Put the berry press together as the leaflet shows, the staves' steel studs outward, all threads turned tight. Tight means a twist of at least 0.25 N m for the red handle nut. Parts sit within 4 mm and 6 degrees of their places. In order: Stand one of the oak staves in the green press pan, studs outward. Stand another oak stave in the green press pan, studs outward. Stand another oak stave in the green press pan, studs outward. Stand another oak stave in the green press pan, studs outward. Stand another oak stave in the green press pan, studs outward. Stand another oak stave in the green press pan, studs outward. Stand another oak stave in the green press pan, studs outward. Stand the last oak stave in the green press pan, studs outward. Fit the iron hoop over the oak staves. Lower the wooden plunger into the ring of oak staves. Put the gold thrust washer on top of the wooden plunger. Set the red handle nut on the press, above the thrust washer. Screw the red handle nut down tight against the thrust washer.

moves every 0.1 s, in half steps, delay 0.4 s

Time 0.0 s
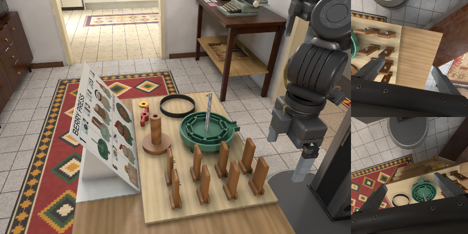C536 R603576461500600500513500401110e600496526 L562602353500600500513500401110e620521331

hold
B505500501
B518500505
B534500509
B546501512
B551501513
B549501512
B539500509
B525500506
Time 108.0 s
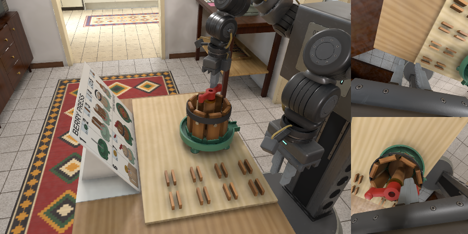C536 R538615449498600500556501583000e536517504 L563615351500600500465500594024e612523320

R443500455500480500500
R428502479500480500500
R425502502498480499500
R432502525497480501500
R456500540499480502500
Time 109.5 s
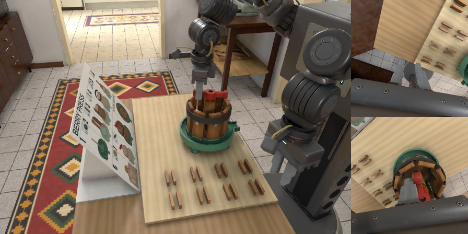C536 R522615436499600500516500599000e536519493 L563615351500600500465500594024e612523320

R542482514501500498540
R550502516500498500537
R536522512
R517534505501500498500
R504536500
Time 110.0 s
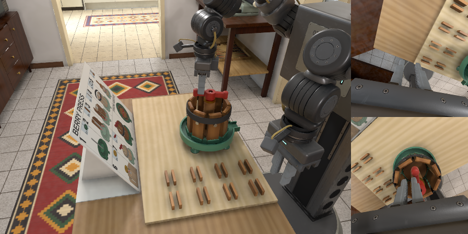C536 R525609437499600500516500599018e540514494 L563615351500600500465500594024e612523320

R500530500500500500460
R500516500500500500460
R502504501500500500460
R500500500500500500464
hold
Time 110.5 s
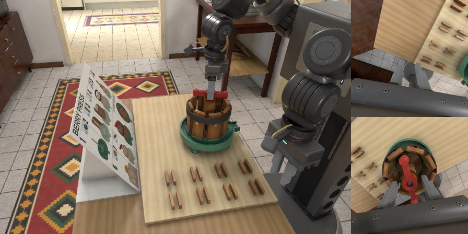C536 R533614439500600500516500599055e538516496 L563615351500600500465500594024e612523320

hold
R501500498500502500500
R501500498500518500500
R501500498500536500500e500500500
R501500498500552500500
R501500498500566500500
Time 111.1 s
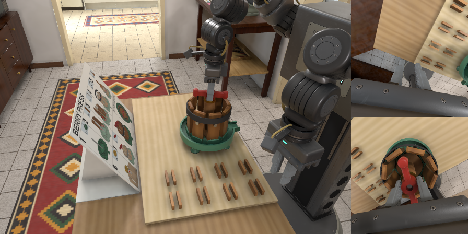C536 R533616440500600500516500599034e537518495 L563615351500600500465500594024e612523320

R501500498500572500500
R499500497500572500500e496508500
R499500497500572500500
R499500497500570500500
R499500497500560500500
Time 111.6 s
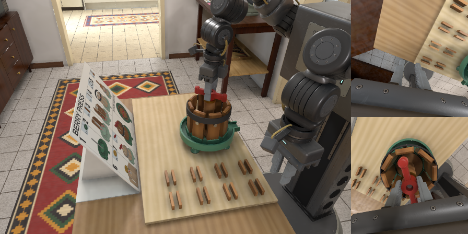C536 R533616440500600500556500583034e536519496 L563615351500600500465500594024e612523320

R499500497500548500500
R499500497500544500500e499502497
R499500497500542500500
R499500497500542500500
R499500497500542500500
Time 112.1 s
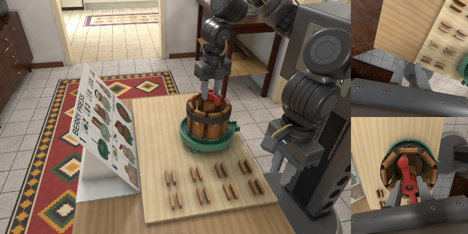C536 R533616440500600500593500536034e534521497 L563615351500600500465500594024e612523320

R498500499500538500500
R500500500500532500500
R499500502500520500500
hold
hold
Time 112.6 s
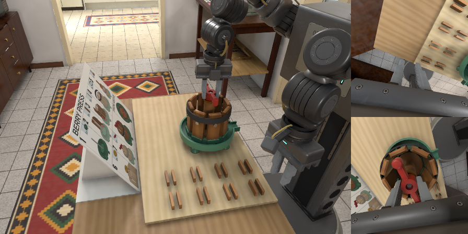C536 R533616439500600500600500499033e534522497 L563615351500600500465500594024e612523320

hold
hold
R500500500500502500513
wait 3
R500500500500502500500
hold
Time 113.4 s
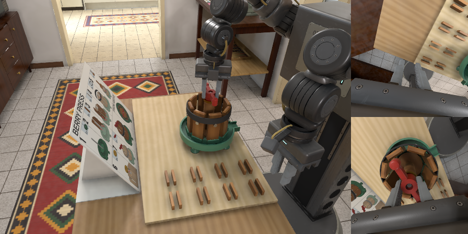C536 R533616439500600500599500489033e533523497 L563615351500600500465500594024e612523320

R500490500500500500514
R500476500
R500454504e519468511
R499432513e528454521
R495430535
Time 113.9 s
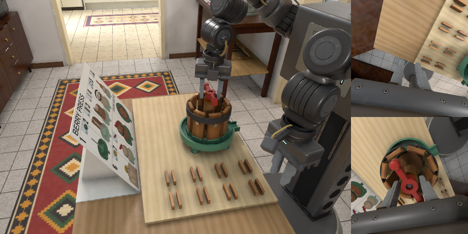C536 R533616439500600500599500487052e533523497 L563615351500600500465500594024e612523320

R489450569
R480472598
R476484614
R478488619e519500609
R479488620e526502608
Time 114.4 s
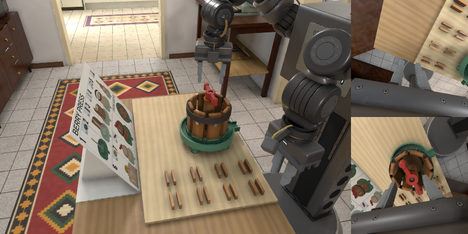C536 R532602445500600500599500488060e538515503 L563615351500600500465500594024e612523320

R481486616e529508603
R479488611e529512592
R481492592
R488494562
R493496534
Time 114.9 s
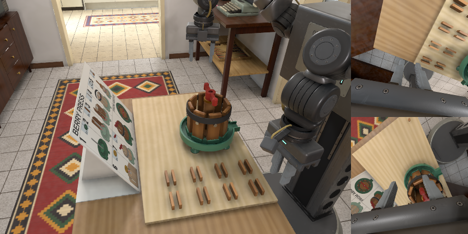C536 R526598476500600500599500488060e542514532 L563615351500600500465500594024e612523320

hold
hold
hold
hold
hold
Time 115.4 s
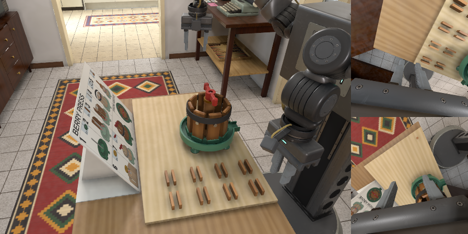C536 R523596494500600500599500488060e548517549 L563615351500600500465500594024e612523320

hold
hold
hold
hold
hold
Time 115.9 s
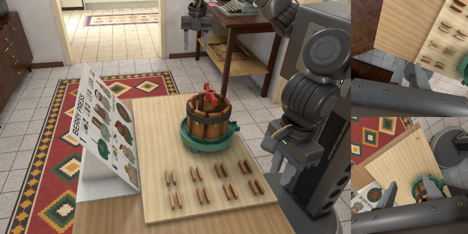C536 R523596494500600500599500488060e548517549 L563615351500600500465500594024e612523320

hold
hold
hold
hold
hold
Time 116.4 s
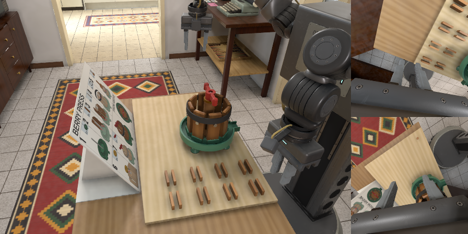C536 R523596493500600500599500488060e548517549 L563615351500600500465500594024e612523320

done
